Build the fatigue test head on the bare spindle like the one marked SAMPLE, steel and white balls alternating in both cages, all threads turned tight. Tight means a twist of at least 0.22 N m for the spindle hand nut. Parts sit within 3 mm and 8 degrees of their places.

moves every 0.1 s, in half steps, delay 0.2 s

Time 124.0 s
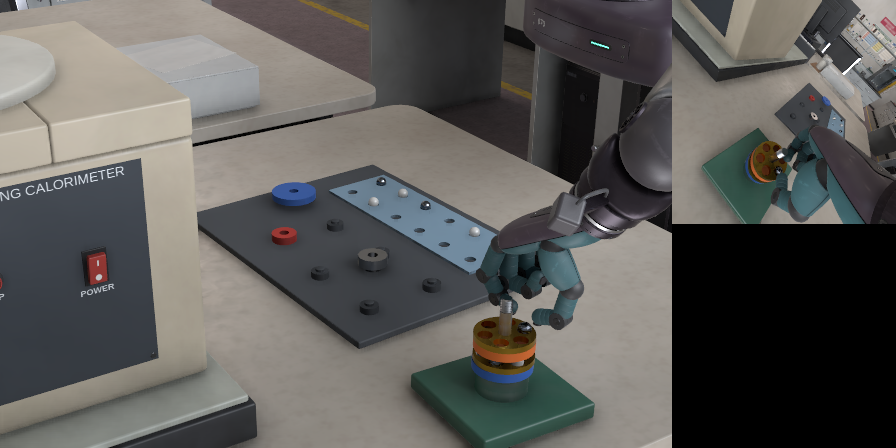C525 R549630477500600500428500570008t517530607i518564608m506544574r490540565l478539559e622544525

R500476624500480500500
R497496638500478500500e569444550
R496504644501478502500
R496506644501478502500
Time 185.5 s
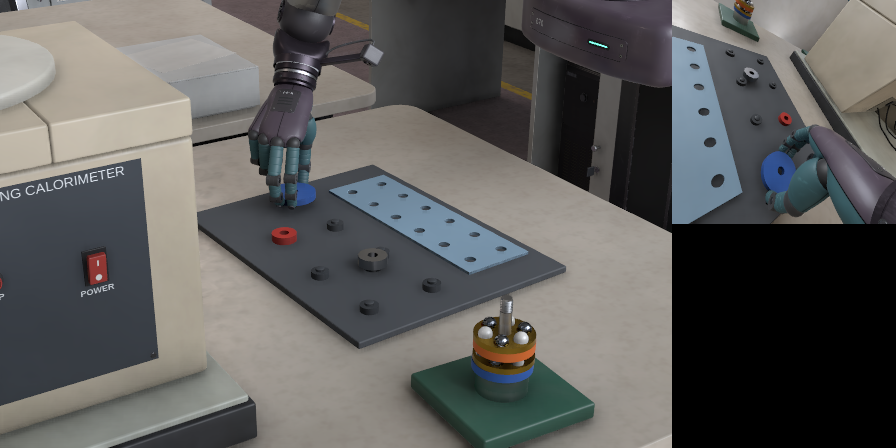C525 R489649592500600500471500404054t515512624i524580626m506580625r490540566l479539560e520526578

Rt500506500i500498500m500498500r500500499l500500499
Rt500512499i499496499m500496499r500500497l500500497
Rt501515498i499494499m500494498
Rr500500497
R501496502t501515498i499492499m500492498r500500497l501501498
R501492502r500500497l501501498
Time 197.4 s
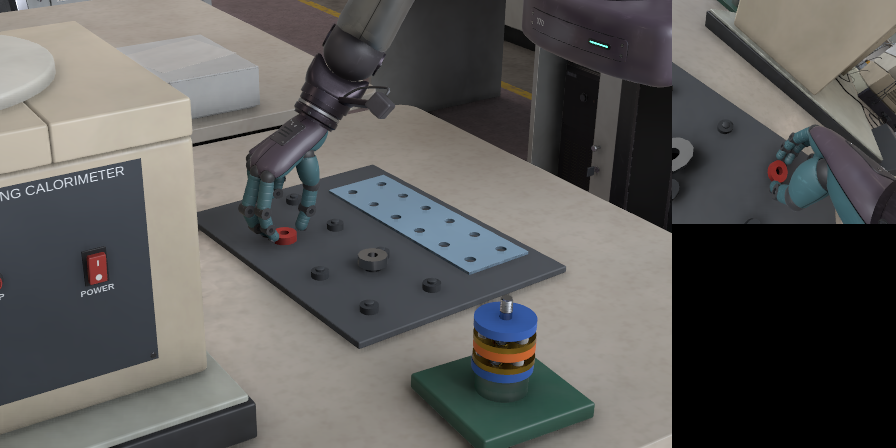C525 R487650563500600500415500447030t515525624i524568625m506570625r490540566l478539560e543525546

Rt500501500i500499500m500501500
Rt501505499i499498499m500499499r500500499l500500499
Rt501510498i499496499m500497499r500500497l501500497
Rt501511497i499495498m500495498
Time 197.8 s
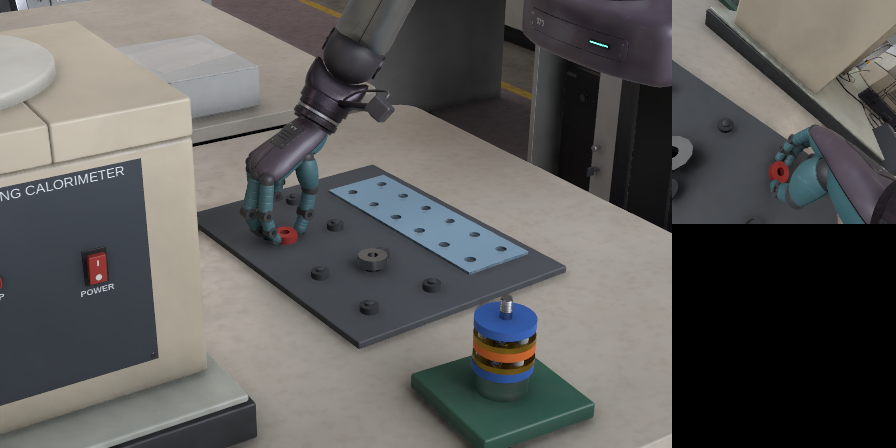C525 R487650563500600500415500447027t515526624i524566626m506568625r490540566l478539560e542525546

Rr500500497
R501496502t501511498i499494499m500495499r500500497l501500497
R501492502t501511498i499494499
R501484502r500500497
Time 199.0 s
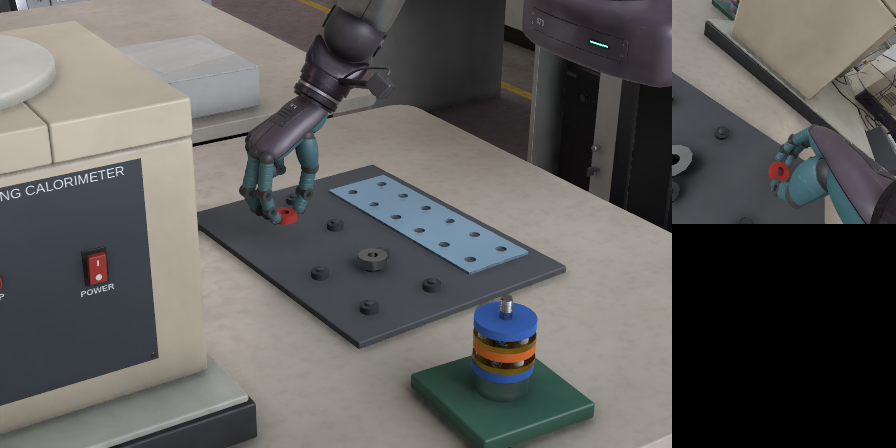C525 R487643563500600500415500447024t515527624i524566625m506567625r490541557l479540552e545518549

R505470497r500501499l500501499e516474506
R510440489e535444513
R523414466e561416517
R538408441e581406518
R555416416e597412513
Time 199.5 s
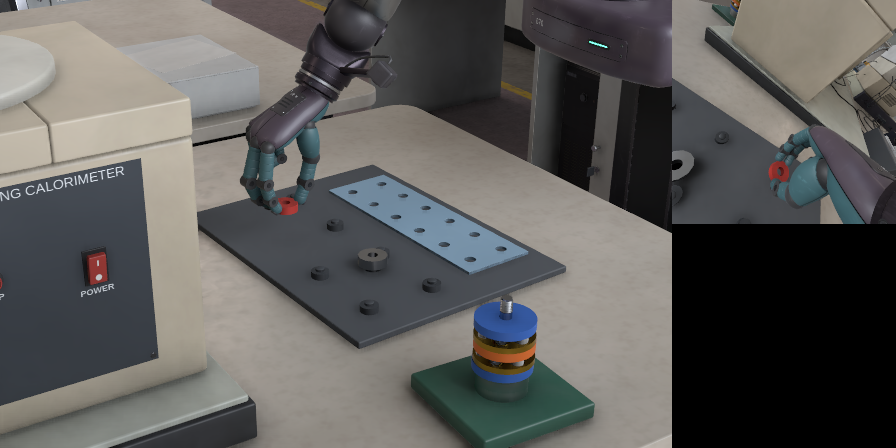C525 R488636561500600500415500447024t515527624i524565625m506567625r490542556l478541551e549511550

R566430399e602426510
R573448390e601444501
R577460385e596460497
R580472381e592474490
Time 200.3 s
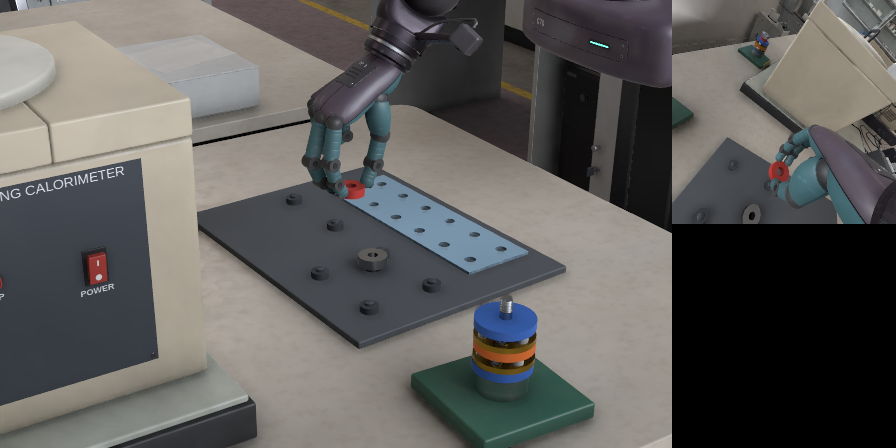C525 R511620525500600500415500447024t515527624i524565625m506567625r490542556l478541551e581495550

R581494380e566510480
R581492380
R581492380
R580492378e545518480
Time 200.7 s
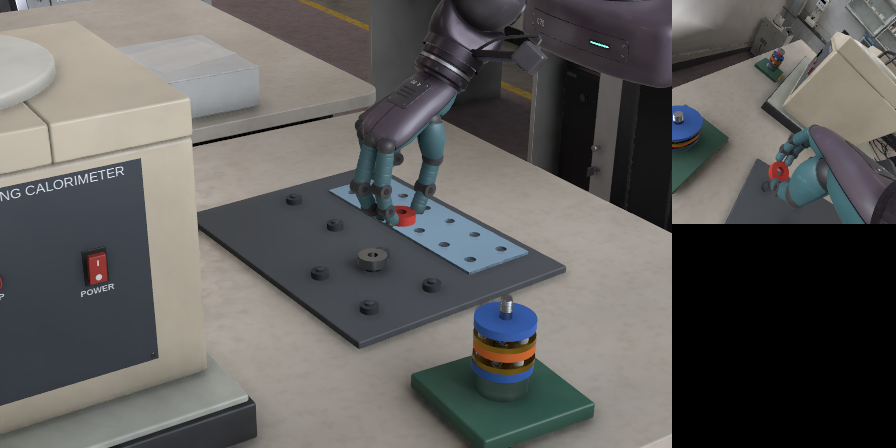C525 R524619505500600500415500447024t515527624i524565625m506567625r490542556l478541551e592496547

R578494382t500511497r500501499l500501500e535522480
R572498391e526524478
R563504403e524530475
R550510427e521530474
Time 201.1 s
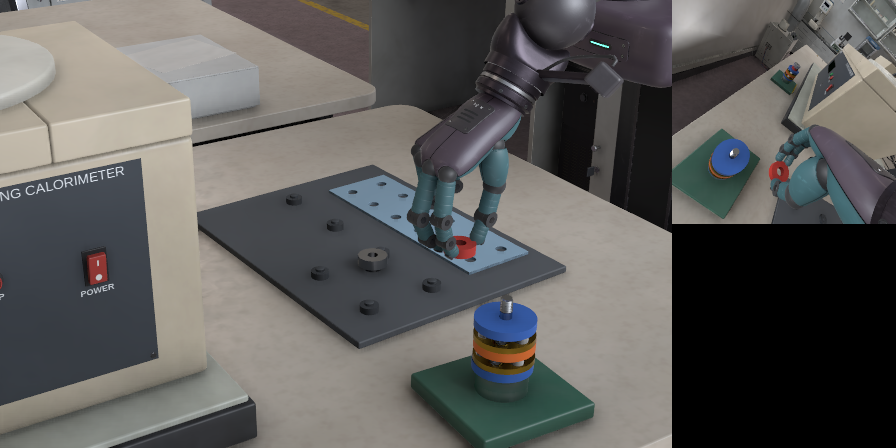C525 R537618485500600500415500447024t515527624i524565625m506567625r490543556l478542551e599499544

R535518451e515530476
R518514476e511522483
Re506512491
R502500499
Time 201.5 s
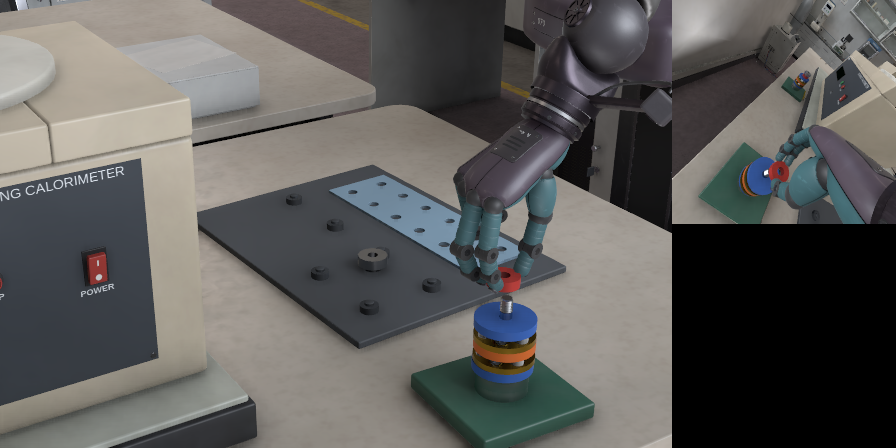C525 R544620474500600501415500447024t515527624i524565625m506567625r490543556l478542551e601504540

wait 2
R499502503
R499506503
R499510503
R501510502
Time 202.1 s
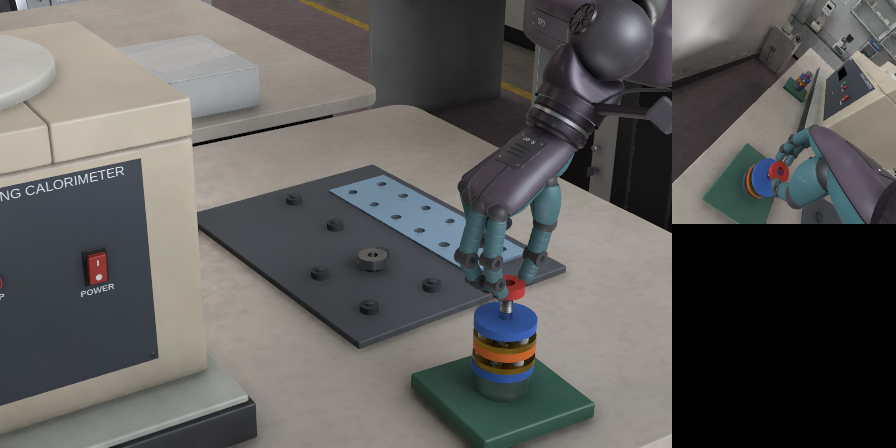C525 R544621474500600500415500447024t515527624i524565625m506567625r490543556l478542551e602504539

R501510502
R501508502
R499506503
hold
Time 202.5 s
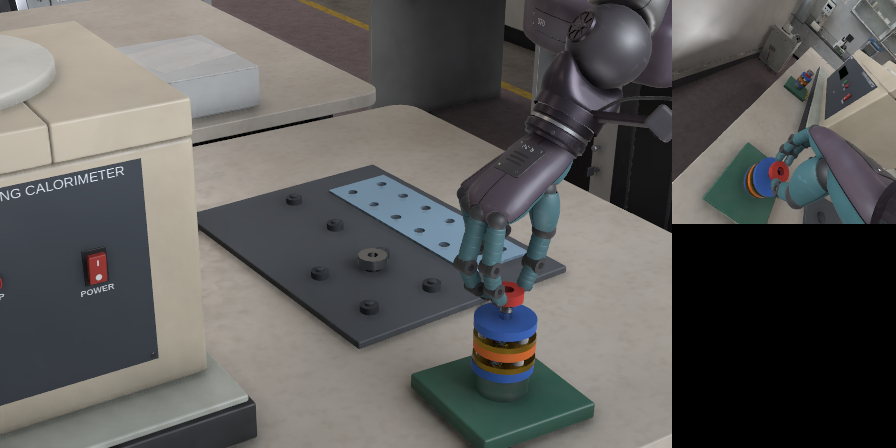C525 R544623474500600500415500447024t515527624i524565625m506567625r490543556l478542551e602506538

hold
hold
hold
R501500502
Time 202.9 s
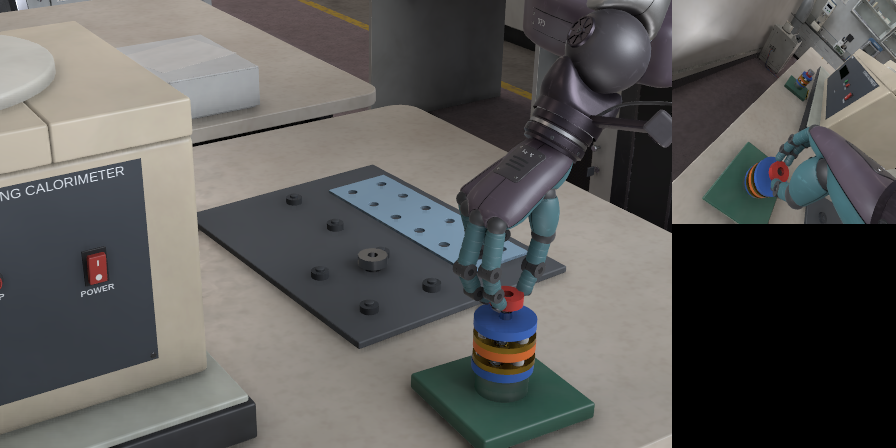C525 R544624474500600500415500447024t515527624i524565625m506567625r490543556l478542551e602506538

R501512502
R501524502t500508498i500496499m500497499
R501524502t500503500i500499500m500499500
R501514502t500499500i500501500m500501500
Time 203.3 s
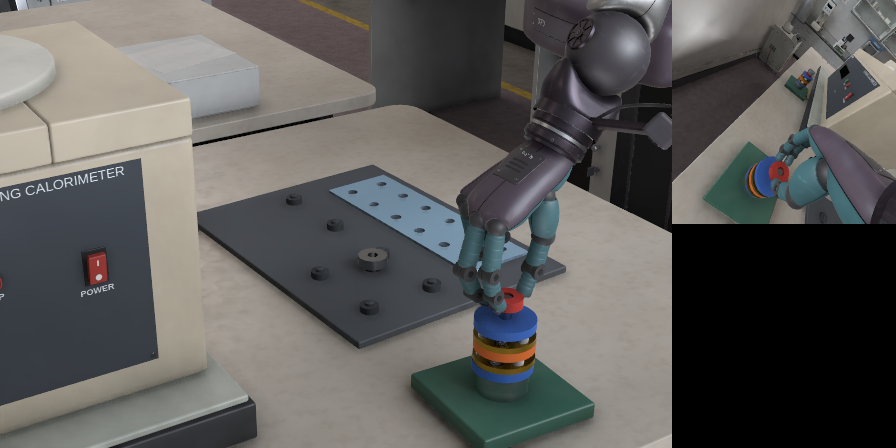C525 R544625474500600500415500447024t514527624i524565625m506567625r490543556l478542551e602508537

Rt500497500i500504500m500503500
R501500502t500495500i500505500m500505500
Rt501494500i500507500m500507500r500498504l501498502
Rt501496500m500503500r500499504l500499503
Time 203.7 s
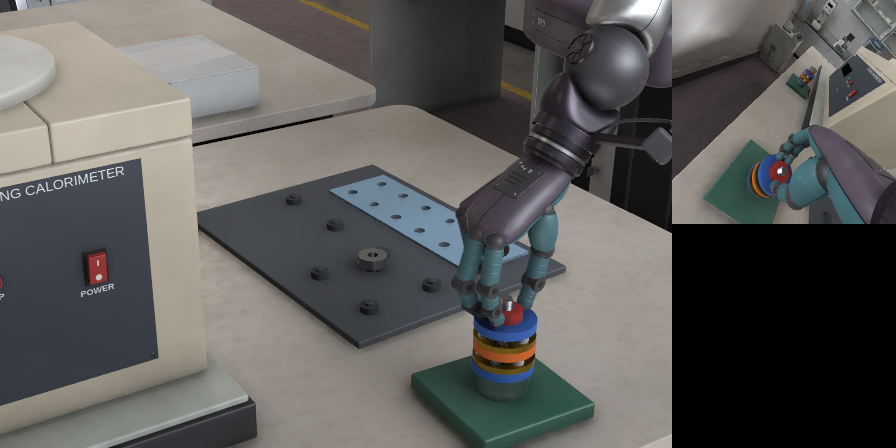C525 R544628474500600500415500447031t514524624i524569626m506570625r490543556l478542551e603509536

Rr500498507l501498506
Rl500499503
R501484504t500497500i500503500m500503500r500500504l501498503
R498458508r500500502l501499503
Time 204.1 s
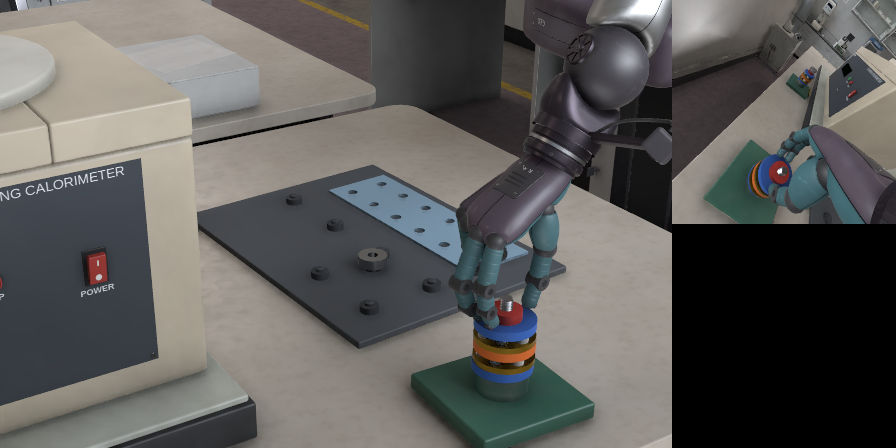C525 R544628474500600500415500447039t515520624i524574626m506574625r490540562l478540556e603509536

R488444532t500498500r500500502
R473450568500502500500r500500502
R457470602
R450490621500504500500r500500501
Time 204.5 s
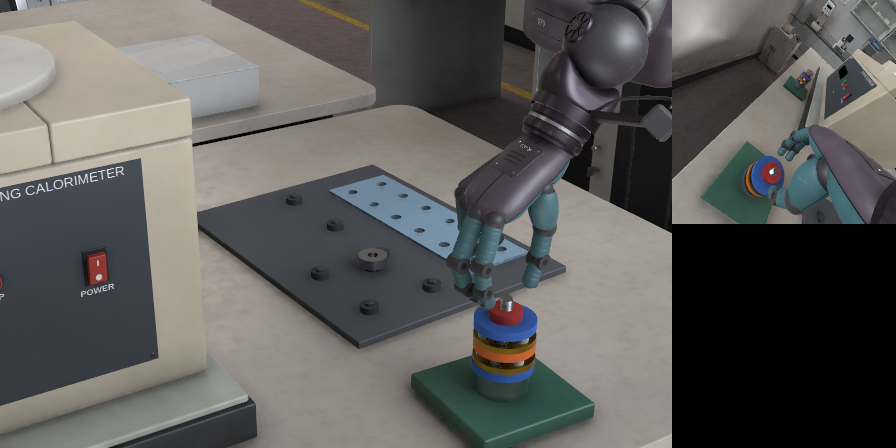C525 R542621478500600500415500447044t515517624i524576626m506577625r490540565l479539559e602503540

R447502631
R446506633500504500500
R445508634500504500500
R445510634500504500500
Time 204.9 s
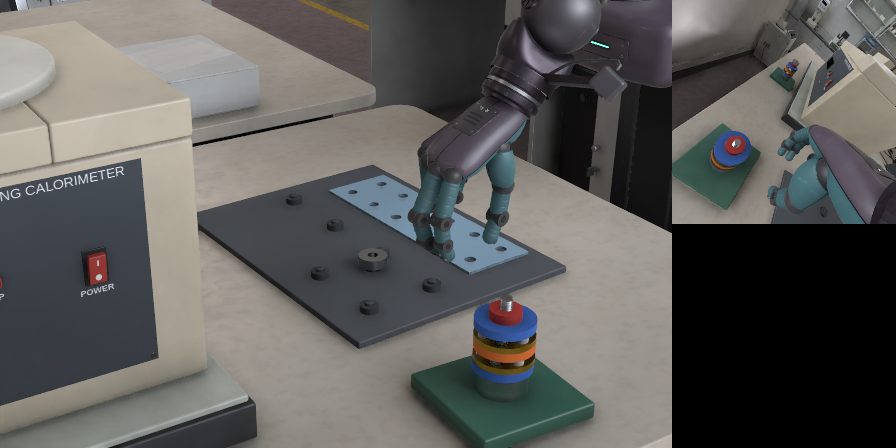C525 R533620498500600500414500449044t515517624i524576626m506577625r490540566l479539559e601499544

R446514633500504500500
R447522631e462514486
R448532628500504500500e455532472
R450546624e446552459
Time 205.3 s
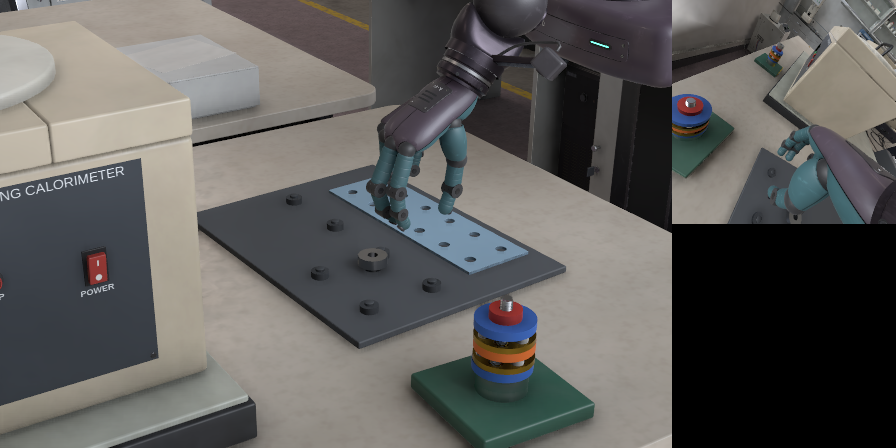C525 R524622520500600500413500450044t515517624i524576626m506577625r490540566l479539559e596499544

R455562611500504500500e442574445
R464576591e442594437
R475580564500502500500e452600441
R486574540500502500500e465592451
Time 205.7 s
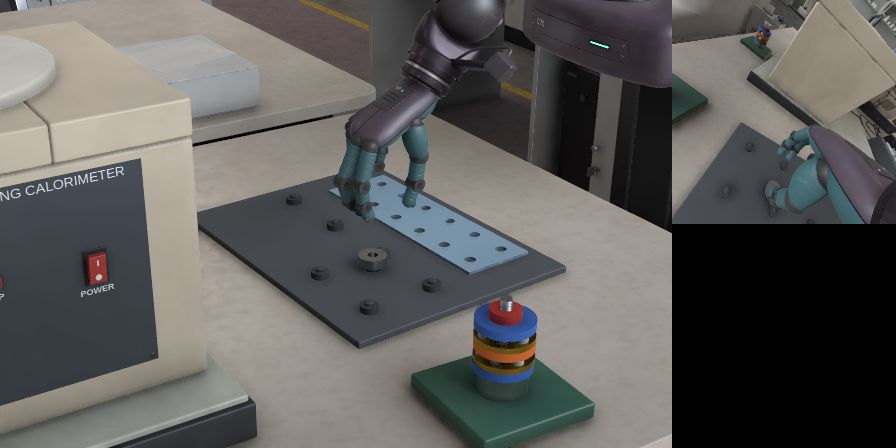C525 R516632538500600500412500452044t515517624i524576626m506577625r490540566l479539559e587509536

R493556522e480570465
R498532511
hold
hold
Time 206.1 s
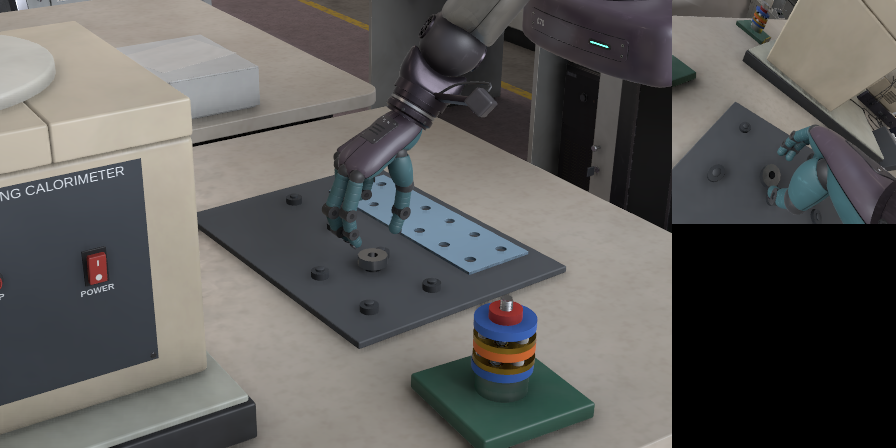C525 R514642543500600500412500453044t515517624i524576626m506577625r490540566l479539559e582522529

hold
R501510502500486500500
R501522502500472500500
R501530502500462500500
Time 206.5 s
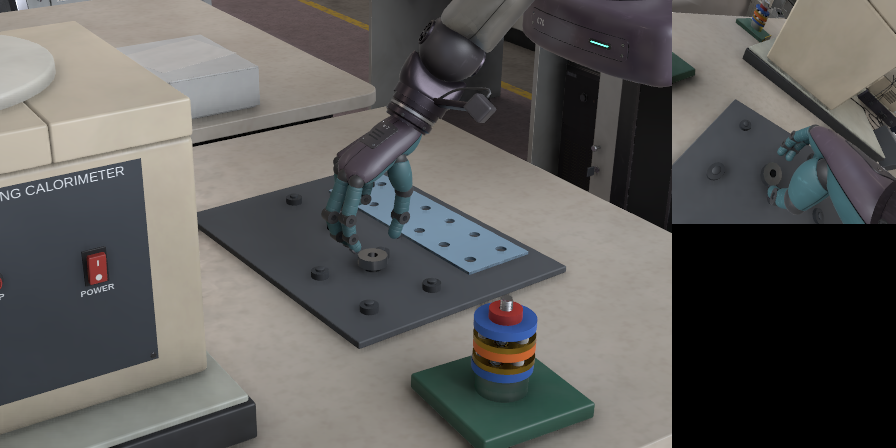C525 R514643543500600500413500451044t515517624i524576626m506577625r490540566l479539559e582523529

R501530502500460500500t500505500i500494500m500495500
R501524502500470500500
R499518503t500505500i500494500e486530493
R501510502t500504500i500494500m500495500
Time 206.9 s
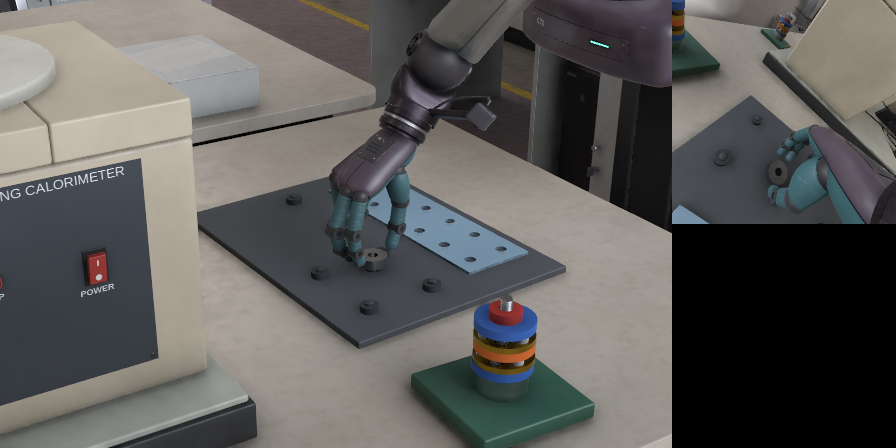C525 R514648543500600501425500434037t515520624i524572626m506573625r490540566l479539559e576530527

R501506502t500504500i500494500m500495500
Rt500504500i500494500m500495500
Rt501500500i499500500m500495500
Rt501504499i499497499m500499499
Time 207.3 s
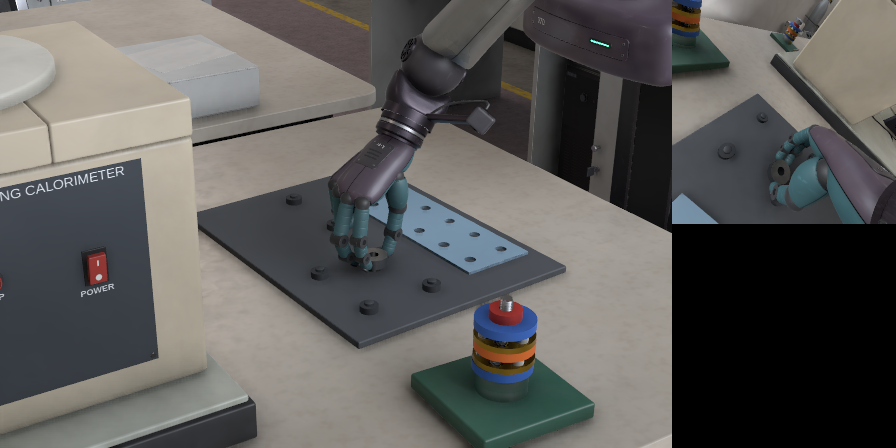C525 R514649543500600501426501432030t515523625i524567626m506568625r490540566l479539559e576531527

Rt501510498i499494498m500498499r500500498l500501499
Rt502516497i499491498m500496498r500500497l500500497
Rm500495498
R498502501t502515497m500494498r500500497l501500497
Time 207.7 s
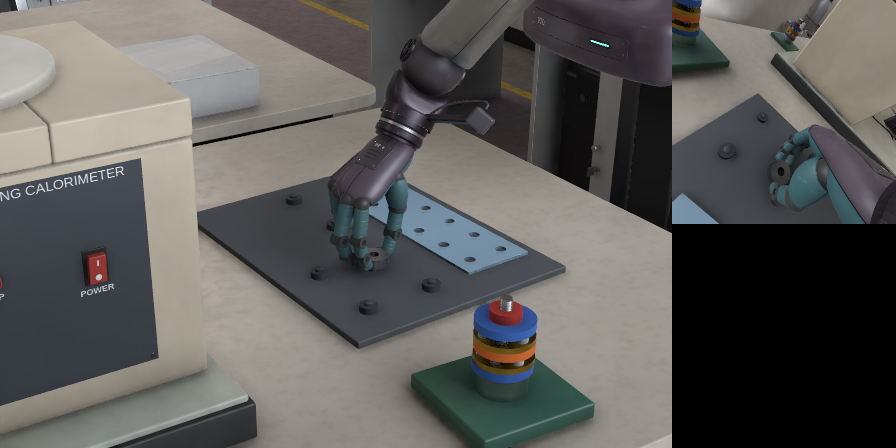C525 R514649543500600501426501432029t514523624i524566626m506567625r490541564l479539558e576531527

R498498501r500500497
R500488500l501501498
R501476502r500500497l500500498
R501462502t502513497m500496499l500500498
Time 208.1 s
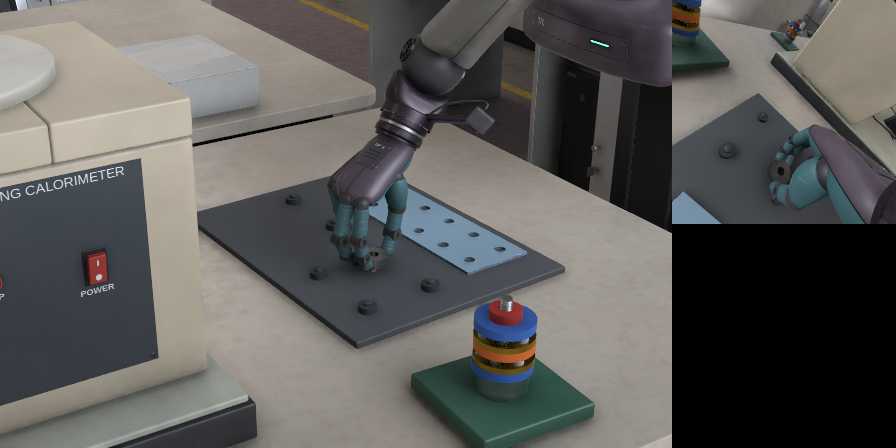C525 R514648543500600501426501432028t514524624i524566626m506567625r490540561l479539554e576531527

R502458503t501510498i499493498m500497499r500501497l500500498
R501466502t501511498l500501498
Rt502513498i499492498m500495499r499501498
Rt502514497m500495498r499501498l500501499
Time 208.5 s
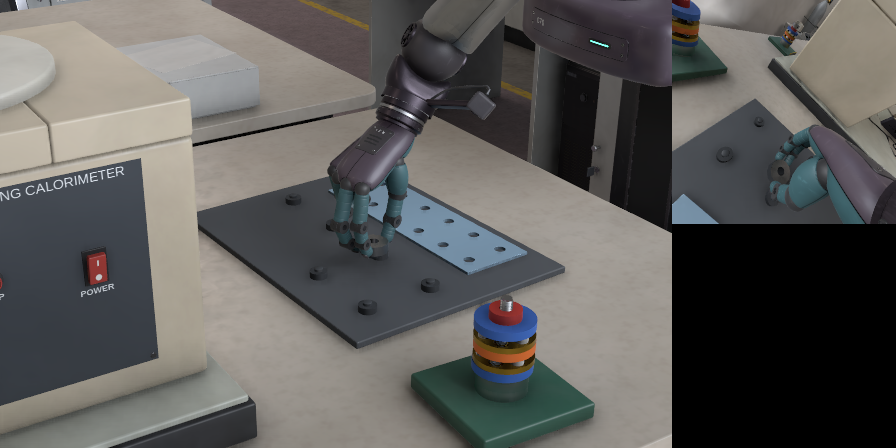C525 R514643543500600500426500432028t514524624i524566626m506567625r491541558l479540552e577525529

Rt502515496m500494498l500501499
Rr500501499
Ri498491497r500501499l500501500
R501484502e508490504
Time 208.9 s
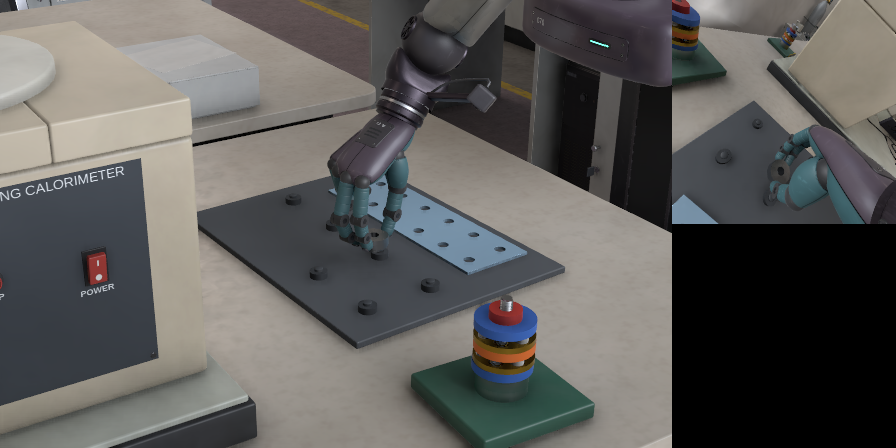C525 R514642543500600500426500432028t515524624i524566626m507567625r490542556l478541551e577524529

R502458496e518462517
R508428483500496500500e533428531
R518408462500494500500e549400549
R529404438500492500500e565394558
